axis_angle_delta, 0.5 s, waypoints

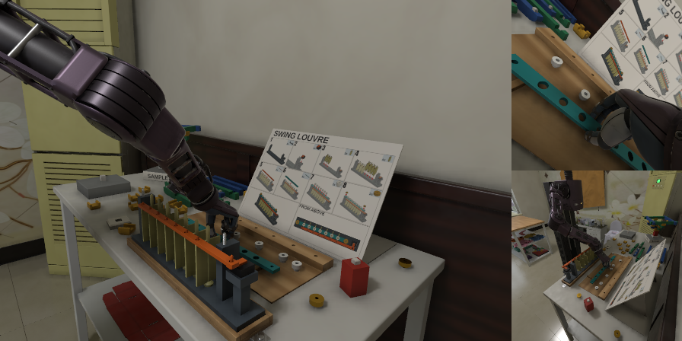R 528 -217 803, -1 0 -100, 100 0 -1, 17, tips 12 24 104, 21 53 106, 5 53 105, -8 34 50, -18 33 45. Base. Camera 107 -790 1143, 66 71 -23, 74 -68 2

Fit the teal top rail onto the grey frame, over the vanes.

position: -0.8 -0.1 3.3; gripper: 0.2; thumb: 0.2 1.9 -0.6; index: -0.2 -1.0 -0.3; middle: -0.1 -0.9 -0.3; ring: 0.0 0.1 -0.3; little: 0.0 0.1 -0.1
base: 0.0 0.0 0.0
